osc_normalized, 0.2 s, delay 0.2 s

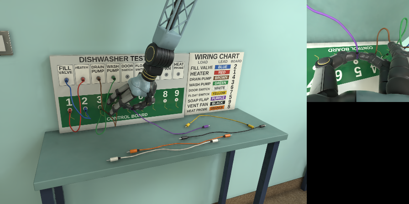R 827 124 106, 49 11 -87, 21 95 24, 5, tips 0 -17 159, 30 93 177, 0 11 161, -30 93 177. Camera 118 626 450, 70 -62 -34, -66 -75 3

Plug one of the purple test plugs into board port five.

[0.040, -0.012, -0.001, -0.010, -0.014, 0.006, 1.00, 0.000, 0.000, 0.000, 0.000, 0.000, 0.000, 0.000, 0.006, 0.006, 0.000, 0.000, 0.000]
